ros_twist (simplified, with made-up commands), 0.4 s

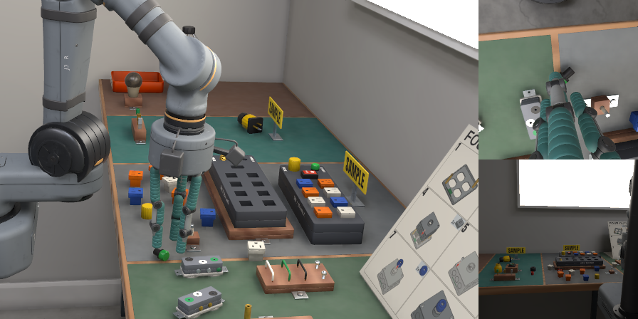R 380 -68 865, -5 7 -100, -62 78 8, 31. Base. Camera 229 -1182 1425, 21 91 -34, 98 -20 7

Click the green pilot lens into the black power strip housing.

twist: {linear: {x: 0.000, y: 0.003, z: -0.010}, angular: {x: 0.01, y: 0.03, z: 0.00}}
gripper: {position: 0.031}
cmd_vel: {linear: {x: 0.000, y: 0.000}, angular: {z: 0.000}}
